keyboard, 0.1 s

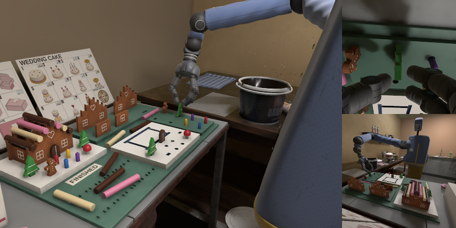R 60 404 1230, -18 89 -42, 89 -4 -46, 19, tips 0 -21 176, 15 20 178, -15 20 178. Camera 503, 1 36 93, 100 -4 0

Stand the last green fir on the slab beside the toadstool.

> a1 f12 x3 thumb 0 1 0 index 0 -1 0
